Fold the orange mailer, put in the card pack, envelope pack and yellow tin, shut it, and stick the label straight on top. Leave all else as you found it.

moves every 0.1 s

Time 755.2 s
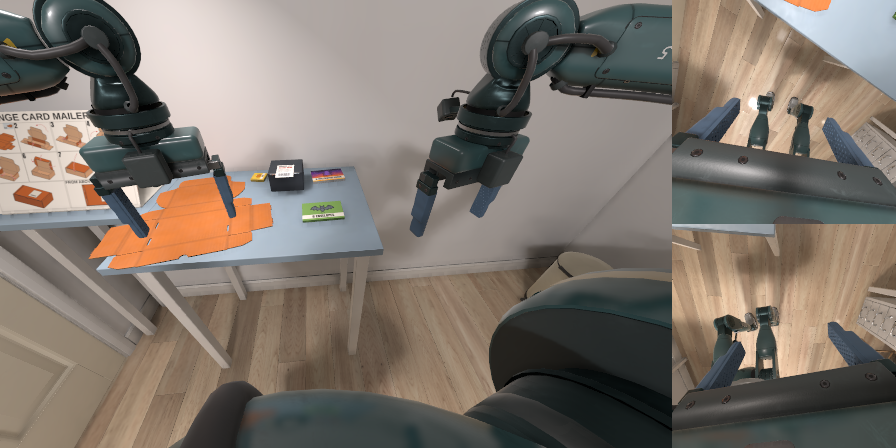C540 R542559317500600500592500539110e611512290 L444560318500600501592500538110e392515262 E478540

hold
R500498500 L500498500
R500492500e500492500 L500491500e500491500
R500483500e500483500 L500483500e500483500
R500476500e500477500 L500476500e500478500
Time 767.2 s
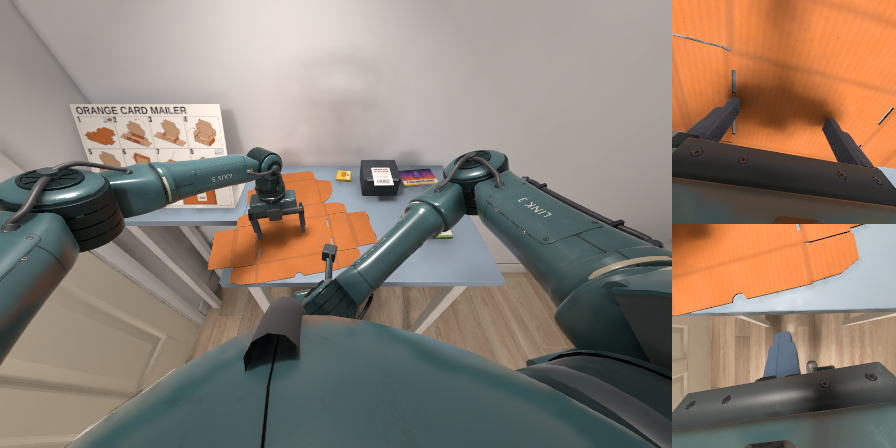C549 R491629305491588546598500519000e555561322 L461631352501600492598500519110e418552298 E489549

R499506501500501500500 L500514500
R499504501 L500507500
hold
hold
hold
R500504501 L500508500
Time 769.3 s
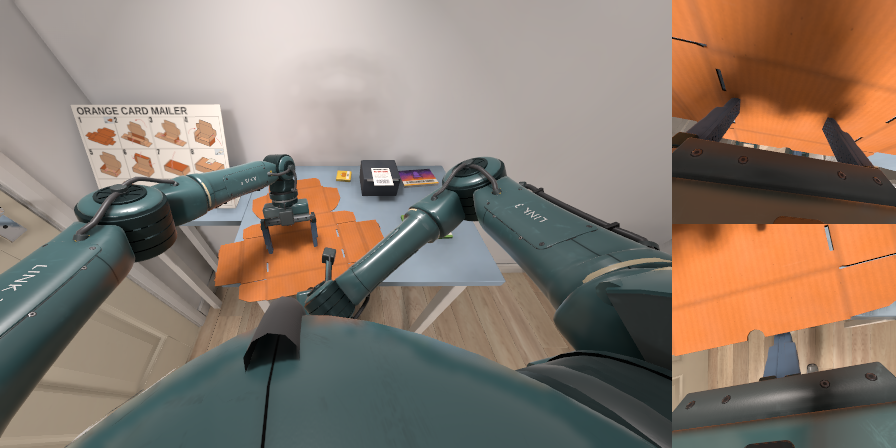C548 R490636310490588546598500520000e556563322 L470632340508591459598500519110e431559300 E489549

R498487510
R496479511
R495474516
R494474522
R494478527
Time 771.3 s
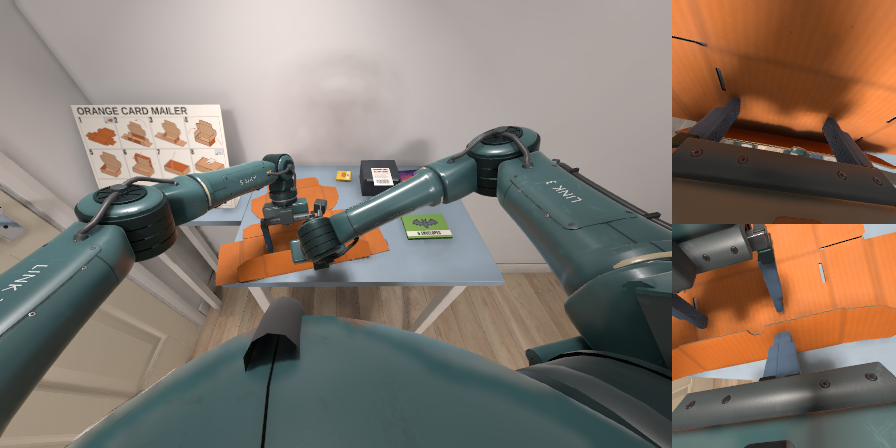C548 R486625332490589545598501521000e560552324 L470632341508591460598500521110e432559300 E489549

hold
hold
R500502504
R502496497
R503491489
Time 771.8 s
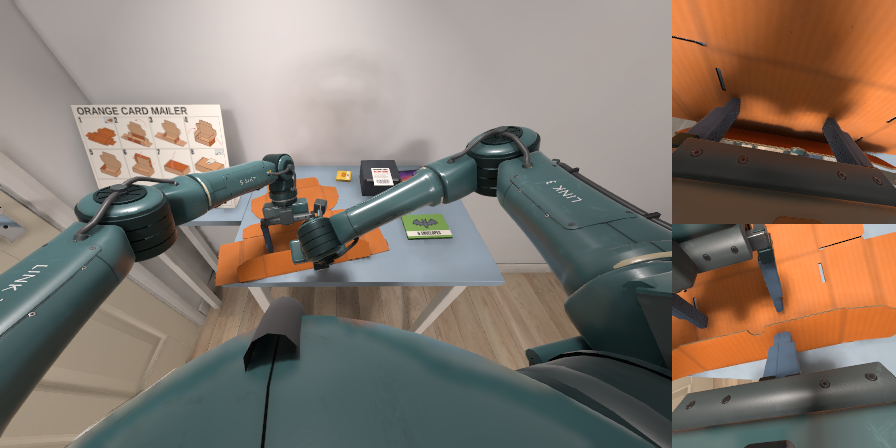C548 R486625331490588546598501521000e560552324 L470632341508591460598500521110e432559300 E489549

R504491482
R504495479
R504501479
R504505481
R502504488
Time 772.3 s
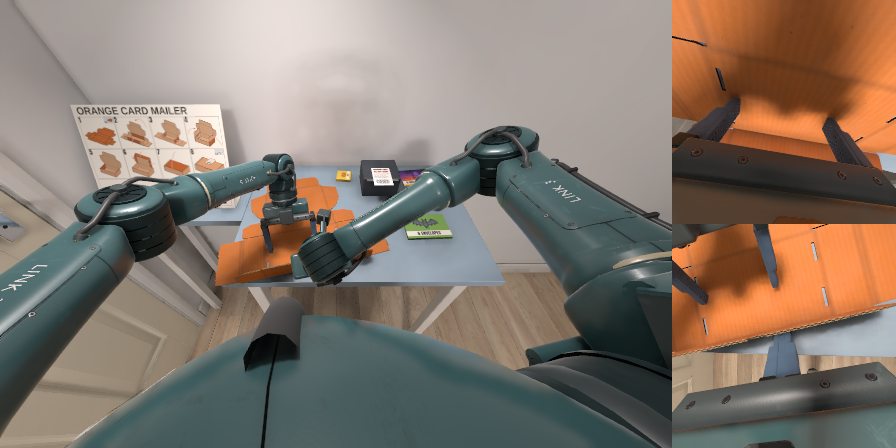C548 R488623320490588546598500521000e560553324 L470632341508591460598500521110e432559300 E489549

R501502496
hold
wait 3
R500501501
hold
R500501502
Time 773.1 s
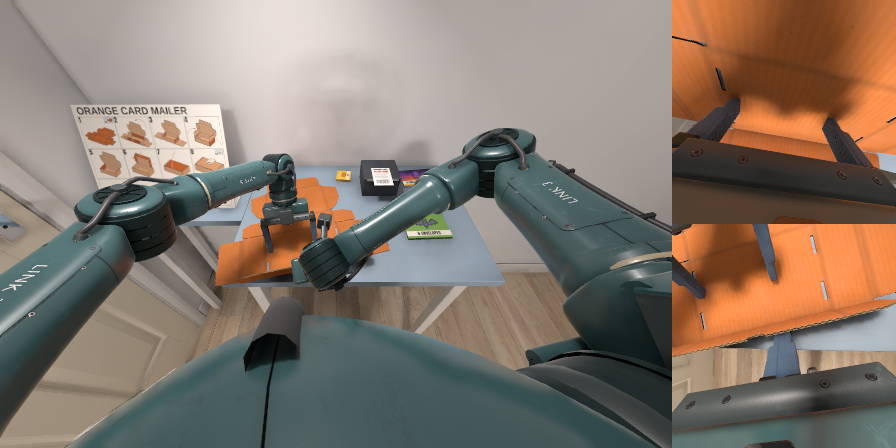C548 R488623319490588546598500521000e559553324 L470632341508591460598500521110e432559300 E489549

hold
R500501501
hold
R505502501497500500500 L500510497499499499500
R514503502491499500500 L500510499499498499500
R524504504487499501500 L500510500
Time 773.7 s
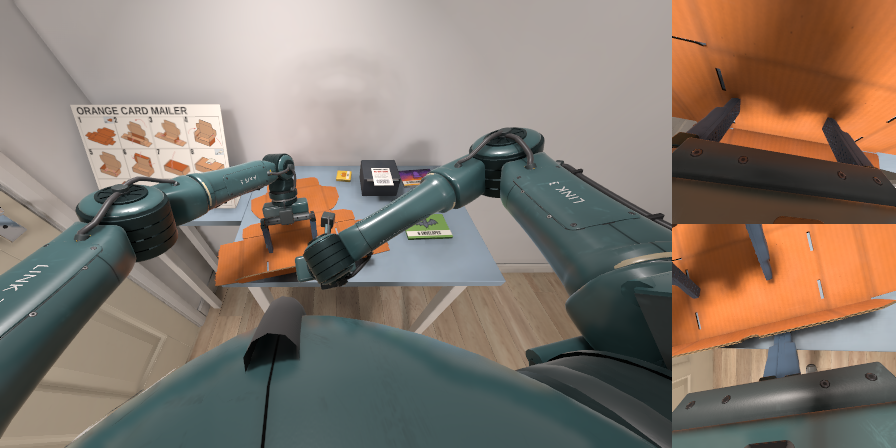C548 R490624319490590543598501521000e564552324 L470632341508591459598500521110e432560300 E489549

R532506505484499503500
R538509507490499505500
R544513511501499508500
R539513513506500508500
R526507516
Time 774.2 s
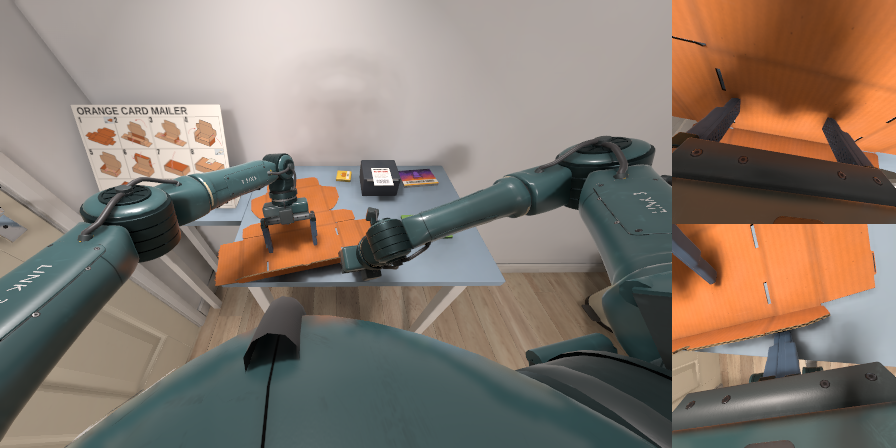C548 R509628323481593532597512522000e592552314 L470632341508591459598500521110e433560300 E489549

R513502521
R506501525
R500501525497500499500
R494501525493499498500
R487501523489499497500
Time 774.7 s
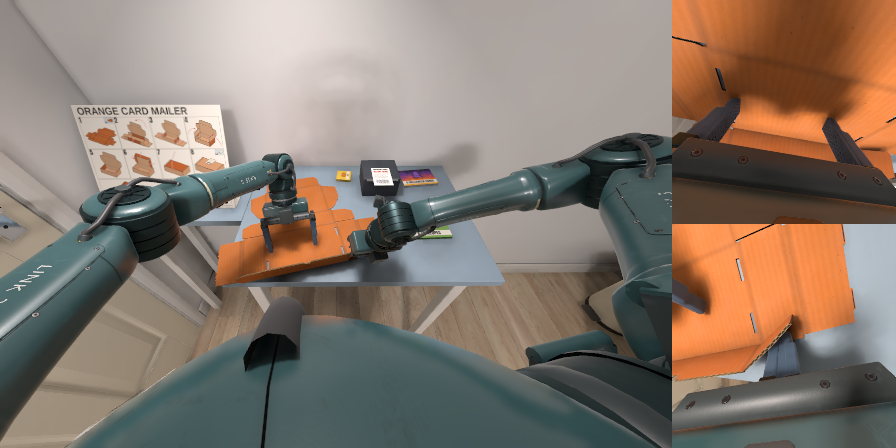C548 R513629335480594529596514522000e594549313 L470632341509591459598500522110e432560300 E489549

R482501519487499496500
R478500512487498496500
R477500506487498497500
R478501499488499497500
R480501494488499498500
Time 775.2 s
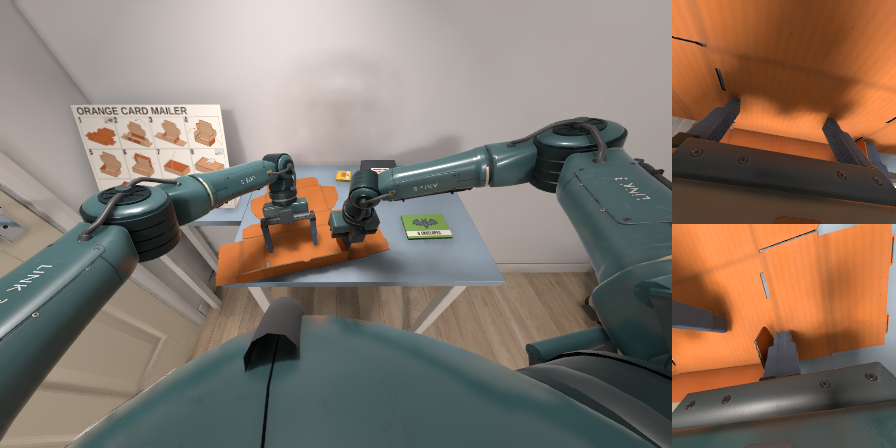C548 R503629340485599506597514522000e579548320 L470632341509591459598500522110e433560300 E489549

R483501491491499498500
R487501489495499499500
R490501488
R494501489
R496501492
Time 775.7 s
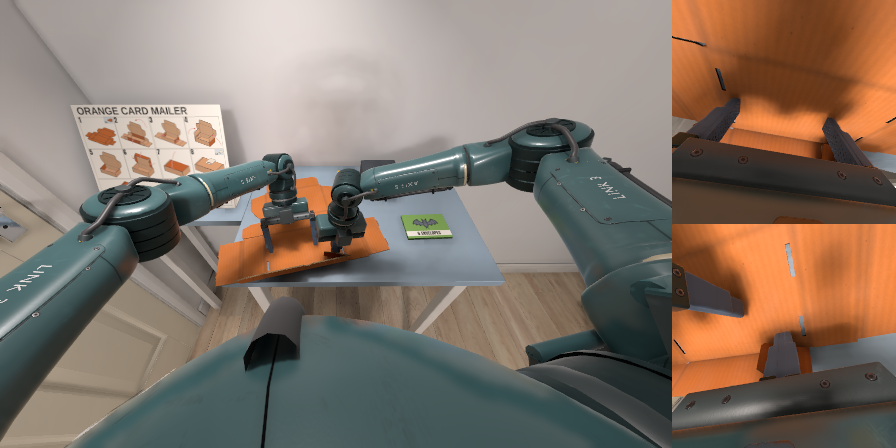C548 R497629334486599497596514522000e573549322 L470632341509591459598500522110e433560300 E489549

hold
hold
hold
R502501505
R505501512
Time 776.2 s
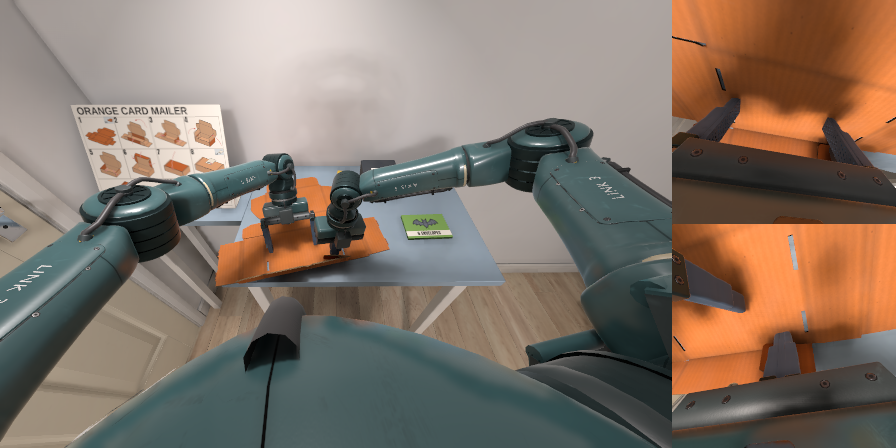C548 R496629333486599497596514522000e573549322 L470632341509591459598500522110e433560300 E489549

R510501516501500500500e505496499
R514501516505501501500
R517501514506501501500
R520501510
R517501507
